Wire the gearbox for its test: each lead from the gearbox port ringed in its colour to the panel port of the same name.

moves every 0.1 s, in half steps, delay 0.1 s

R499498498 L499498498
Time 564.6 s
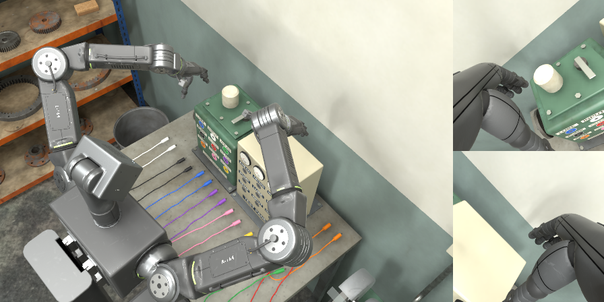C555 R539746435500600500571500570080t513490603i518589604m503590605r489590602l476588586e529715343 L472755494500600500429500429081t513510603i518411604m503410605r489410602l476412586e380707468

B498504498
B491514491
B483528483
R484494500 L484498500 B477540477
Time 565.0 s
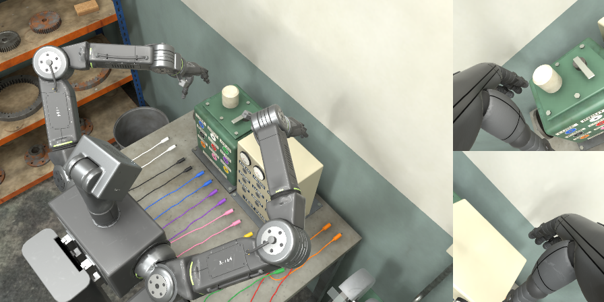C555 R538747433499600500572501569080t513490603i518589604m503590605r489590602l476588586e526715342 L472756494499600500428499431081t513510603i518411604m503410605r489410602l476412586e378707469

B474546473
B473547472
B475543475
B480534480
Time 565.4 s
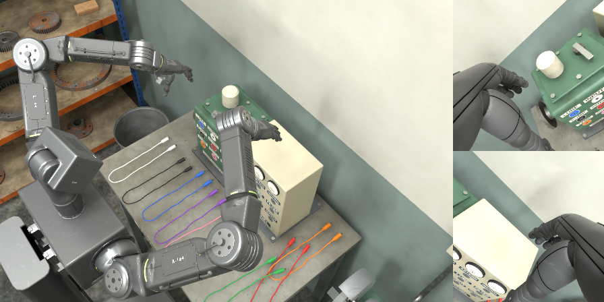C555 R517745430501600500577500563080t513490603i518589604m503590605r489590602l476588586e504715340 L457755496501600500423500437081t513510603i518411604m503410605r489410602l476412586e365707477

B488521487
hold
hold
hold
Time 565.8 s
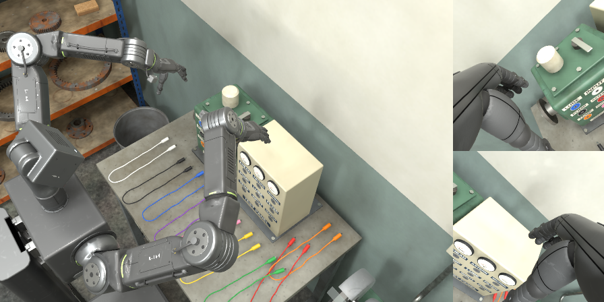C555 R512746430500600500579500561080t513490603i518589604m503590605r489590602l476588586e492716339 L454755497500600500421500439081t513510603i518411604m503410605r489410602l476412586e360707482

hold
hold
hold
hold
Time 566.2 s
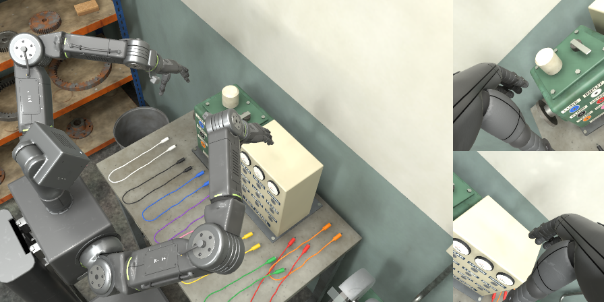C555 R513746429500600500579500561080t513490603i518589604m503590605r489590602l476588586e492715339 L455755496500600500421500439081t513510603i518411604m503411605r489410602l476412586e360707482

hold
hold
hold
hold
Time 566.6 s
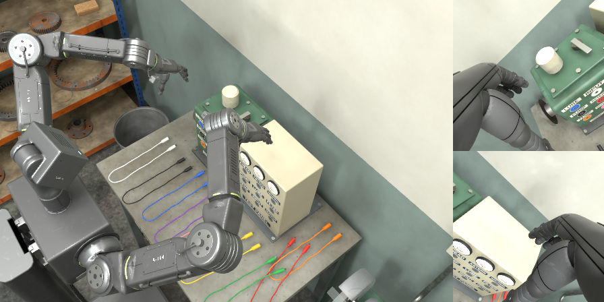C555 R513746429500600500579500561080t513490603i518589604m503590605r489590602l476588586e492715340 L455755496500600500421500439081t513510603i518411604m503410605r489410602l476412586e360707482

hold
hold
hold
Ri499500500m500492500r500497501
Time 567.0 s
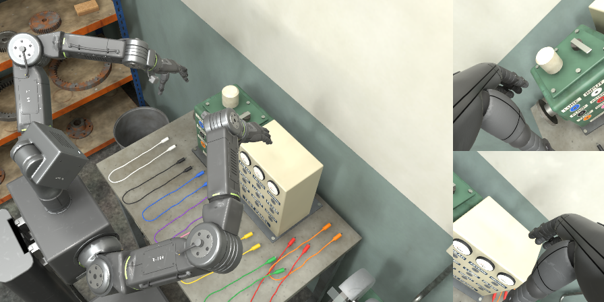C555 R513746429500600500579500561080t513490603i518589604m503590605r489590602l476588586e492715339 L454755496500600500421500439081t513510603i518411604m503410605r489410602l476412586e360707482

Ri497500500m500471494r500480500l501490505
Ri496500500m501454476r501451484l504464503
Ri496500500m502459464r502450462l506447484
Rm502478468r502469457l505459461
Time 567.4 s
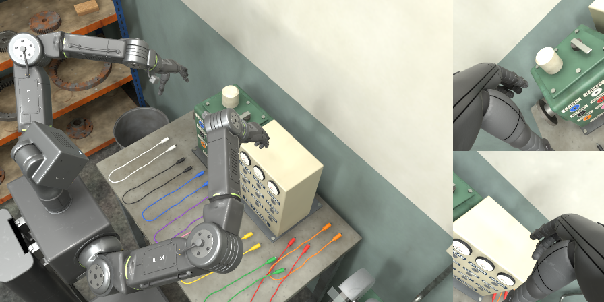C555 R513746429500600500579500561067t513490603i514589604m503550590r490552595l479562592e492715340 L455755496500600500421500439081t513510603i518411604m503410605r489410602l476412586e360707482

Rr501491473l502483463
Rm500498494l501498482
Rm500500495l500501494
Rr500500498
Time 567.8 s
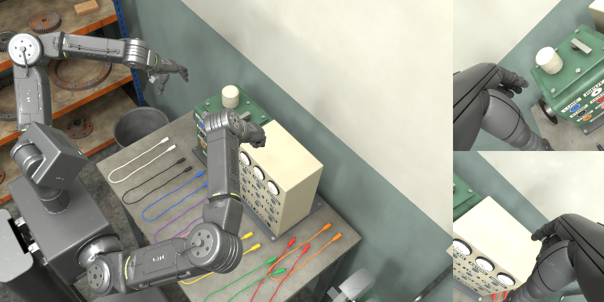C555 R513746429500600500579500561060t513490603i513589604m505536566r491533559l482532553e492715340 L454755496500600500421500439081t513510603i518411604m503410605r489410602l476412586e360707482

R500500494504504504500m500500498
R504500484513510513500r500500498l500500499e500500477
R508500472528520525500e497502452
R514498457544530541500r500500499e492504422
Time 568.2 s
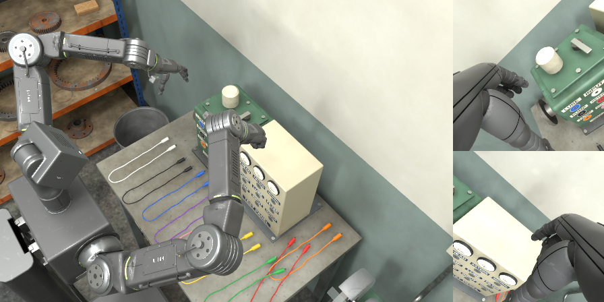C555 R514746429496600504581501558061t513489603i513589604m505537563r491533557l482533550e492715338 L454755497500600500421500439081t513510603i518411604m503410605r489410602l476412586e360707482

R517494443561544558500e489514397
R518488433580556579500r500501499e484526374
R521478425597568601500e479546356
R525466418614576624500e472572346
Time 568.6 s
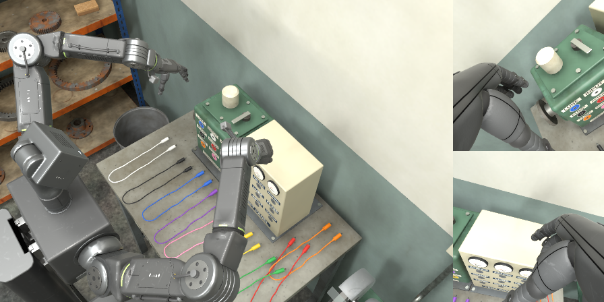C555 R515745421470585542591513539061t513489603i513589604m505537563r491533556l482533550e490717323 L454755496500600500421500439081t513510603i518411604m503411605r489410602l476412586e360707482

R533456412628580649500e468600347
R546452402643582672500e467634357
R563462394651578694500e465660376
R576490392656568713500e471684410
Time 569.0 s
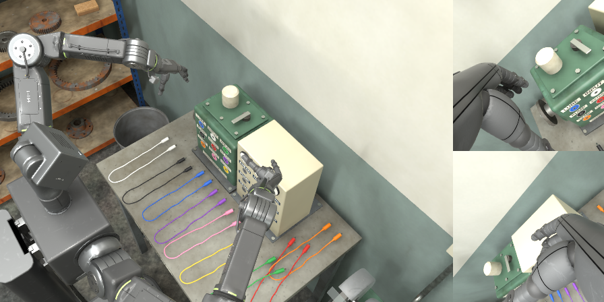C555 R521735408466498594572564528061t513489603i513589604m505537563r491534556l482533550e485731297 L455755496500600500421500439081t513510603i518411604m503410605r489410602l476412586e360707482

R579538403657552725500
R566592433651538734500
R541656479639526732500
R510724521606526717500
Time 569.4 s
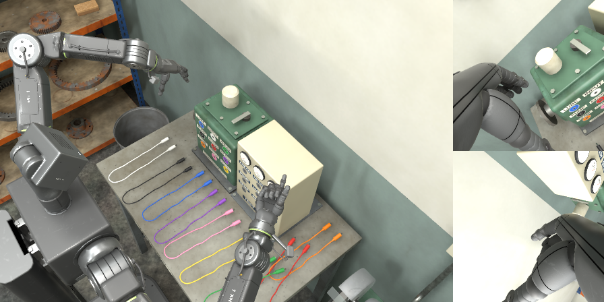C555 R537739392552432552495558581061t513489603i513589604m505537563r491534556l482533550e481762285 L455755496500600500421500439081t513510603i518411604m503410605r489410602l476412586e360707482

R469776551565528696500e498654559
R425796561525524674500e493622561
R384780557497516651500e490598555
R360738548482508626500e492576551
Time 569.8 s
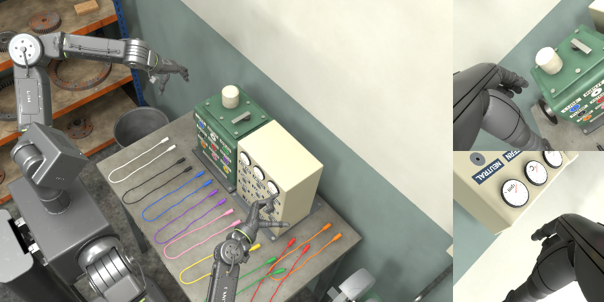C555 R534785398597507523477500597061t513489603i513589604m505537563r491534556l482533550e480790293 L455755496500600500421500439081t513510603i518411604m503410605r489410602l476412586e360707482

R356688535477502601500e492558545
R373634523478500577500
R408586513482498552500
R446546506
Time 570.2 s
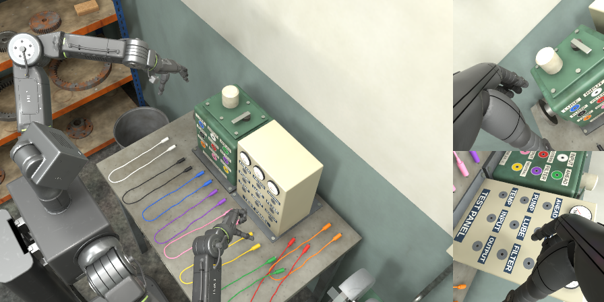C555 R512817404578560517480499598061t513489603i513589604m505537563r491534556l482533550e478801301 L454755496500600500421500439081t513510603i518411604m503410605r489410602l476412586e360707482

R476518502
hold
hold
hold
R499498499500500500500
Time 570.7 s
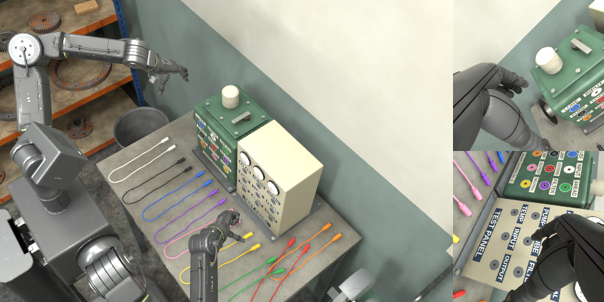C555 R507821405573567516479500598061t513489603i513589604m505537563r491534556l482533550e477804303 L455755496500600500421500439081t513510603i518411604m503410605r489410602l476412586e360707482

hold
R497498497
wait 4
Lm500502500
Li498500500m500517498r500511501l500503502
Li496500500m500540486r500539494l501520506
Li496500500m501547466r501551474l505547495
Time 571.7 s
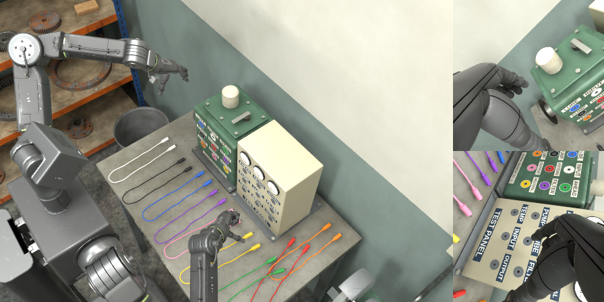C555 R507821405573567516479500598061t513489603i513589604m505537563r491534556l482533550e477803302 L455755496500600500421500439081t513510603i517411604m503416605r489413603l476413586e360707482

Li497500500m502532462r502540458l506551470
Lm501513473r502518462l504531461
Lr500503479l501507471
Lm500501496r501500493l500500490
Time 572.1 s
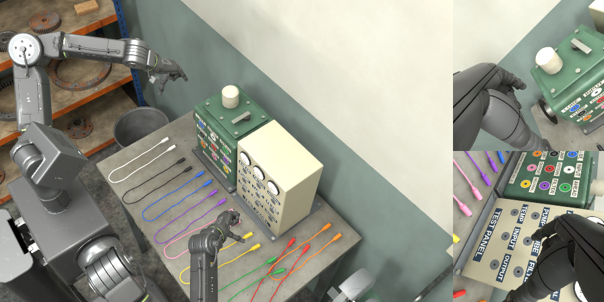C555 R507821405573567516479500598061t513489603i513589604m505537563r491534556l482533550e477803302 L455755496500600500421500439061t513510603i513411604m505463566r491466564l482468563e360707482

Lr500500498l501500498
L494500503r500500499l500500498
L483506517504502501500r500500499l500500498
L462516541509502503500
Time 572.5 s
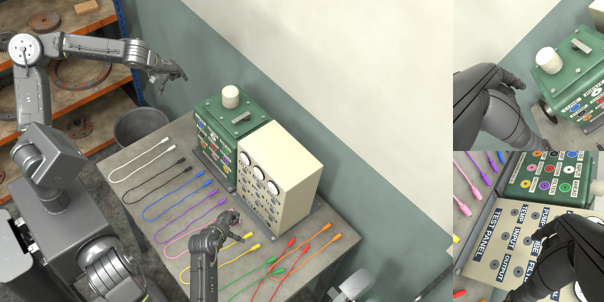C555 R507821405573567516479500598061t513489603i513589604m505537563r491534556l482533550e477803302 L454755497500600500421500439061t513511603i513411604m505464562r491466556l482468551e360707482

L434532570514504506500l500500499
L407554594520508508500
L385578605524514513500
L371606603526520517500
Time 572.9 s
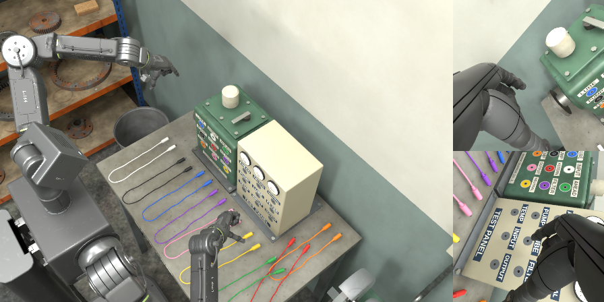C555 R507821404573567516479500598061t513489603i513589604m505537563r491534556l482533550e477803302 L444761509497600508419502442061t513511603i513411604m505464562r492466556l482468550e352712485

L366634587526528520500
R499498499 L372660564526536522500
L387676537527544524500
L418684503530552524500
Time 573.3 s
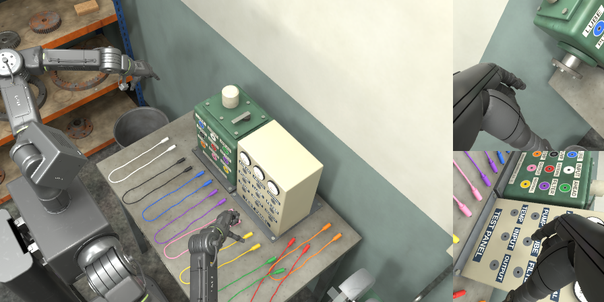C555 R507821405573567516479500598061t513489603i513589604m505537563r491534556l482533550e477803302 L422783524490597524410501456061t513511603i513411604m505464562r492466556l482468550e334730490

L460680466533560521500e449700495
L509668428533568515500e476702487
L553642395535574510500e510696482
L590608372535576501500e537688477
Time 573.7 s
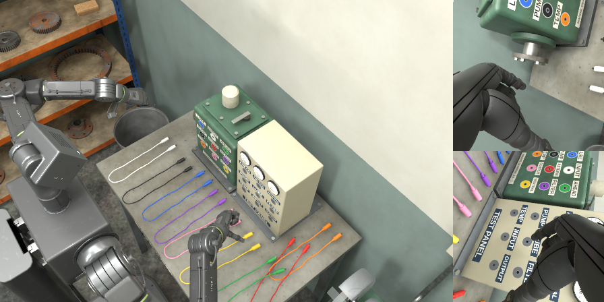C555 R507821405573567516479500598061t513489603i513589604m505537563r491534556l482533550e477803303 L416812520491589544401496488061t513511603i513411604m505464562r492466556l482468550e323762490

L611570359538572493500e556670474
L618536358538566487500e568648471
L609508366535558484500e571620471
L593490386531548483500e565592474
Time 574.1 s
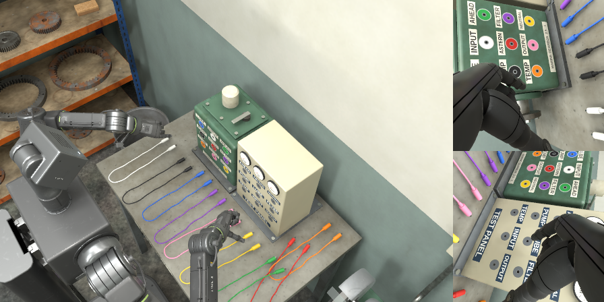C555 R507821405573567516479500598061t513489603i513589604m505537563r491534556l482533550e477803303 L434824499515578561404497527061t513511603i513411604m505464562r492466556l482468550e330791486

L570484412524536484500
L543486442517524489500
L522490469
hold
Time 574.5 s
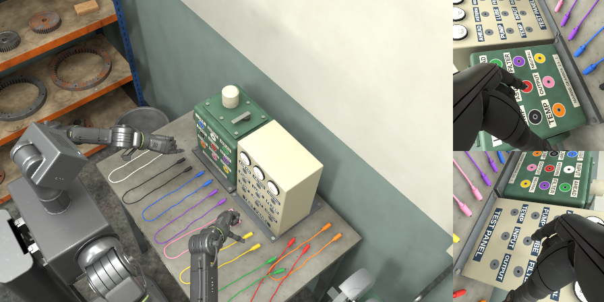C555 R507821405573567516479500598061t513489603i513589604m505537563r491534556l482533550e477803303 L446821485533567566411499545061t513511603i513411604m505464562r492466556l482468550e340804483

hold
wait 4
L496498499
hold
hold
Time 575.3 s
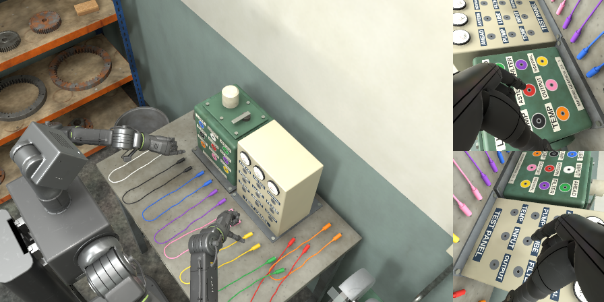C555 R507821405573567516479500598061t513489603i513589604m505537563r491534556l482533550e477803303 L447821484534567566411500546061t513511603i513411604m505464562r492466556l482468550e341805483

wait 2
R499504499 L499504499
R499516499e501516501 L499518499e500520500
R499534499e503534500 L499534499e500538500
R499548499e503550500 L499548499e500552500
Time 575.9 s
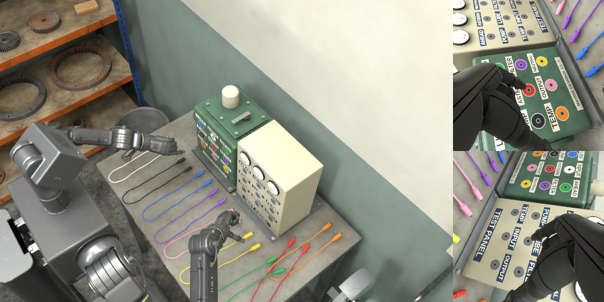C555 R507822405573567516479500598061t513489603i513589604m505537563r491534556l482533550e477804302 L446822484534567566411500546061t513511603i513411604m505464562r492466556l482468550e340805482

R499548499e501552501 L499548499e501552501
R497536500e501540501 L499536499e500540500
Re501522501
hold
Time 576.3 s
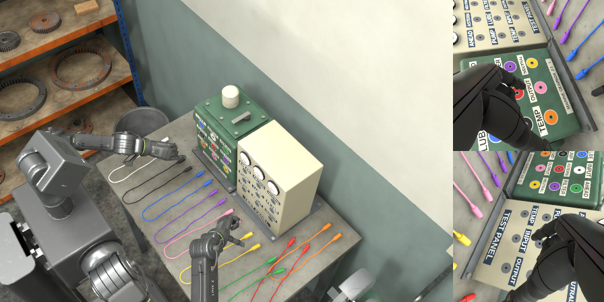C555 R507829405573567516479500598061t513489603i513589604m505537563r491534556l482533550e478812302 L447829484534567566411500546061t513511603i513411604m505464562r492466556l482468550e341813482

hold
hold
E499499
E493486
E482464
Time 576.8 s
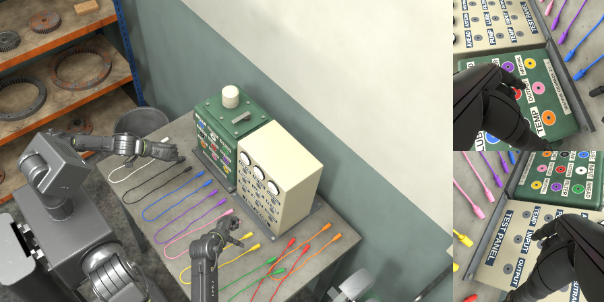C555 R507830405573567516479500598061t513489603i513589604m505537563r491534556l482533550e478812303 L446830484534567566411500546061t513511603i513411604m505464562r492466556l482468550e341814482

E474446
E474447
hold
hold
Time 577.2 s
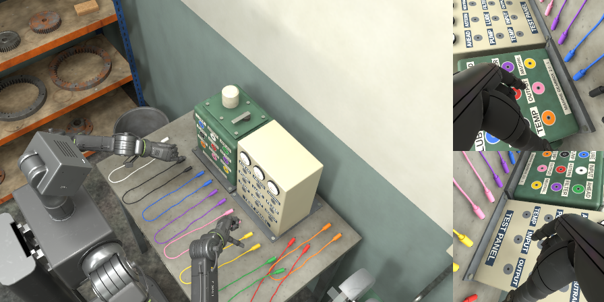C555 R507830405573567516479500598061t513489603i513589604m505537563r491534556l482533550e478812303 L446830484534567566411500546061t513511603i513411604m505464562r492466556l482468550e341814482

hold
hold
hold
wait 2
Re492512504
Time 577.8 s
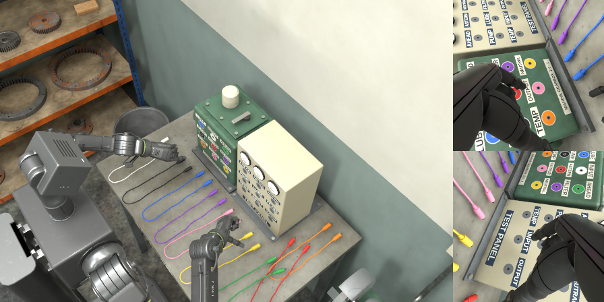C555 R507830405573567516479500598061t513489603i513589604m505537563r491534556l482533550e478812303 L446830484534567566411500546061t513511603i513411604m505464562r492466556l482468550e341814482

Re470542512
Re445572525
Re425592541
Re411598555
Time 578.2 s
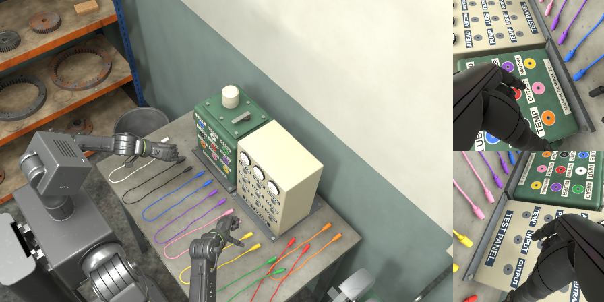C555 R507830405573567516479500598061t513489603i513589604m505537563r491534556l482533550e474818304 L447830484534567566411500546061t513511603i513411604m505464562r492466556l482468550e341814482

Re403596569
Re398590582
Re395580596
Re394570607
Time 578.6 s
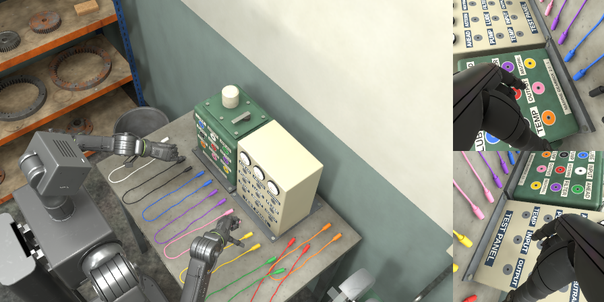C555 R507830405573567516478500598061t513489603i513589604m505537563r491534556l482533550e459833314 L446830484534567566411500546061t513511603i513411604m505464562r492466556l482468550e341814482

Re396556617
Re409540614
hold
Re468510544
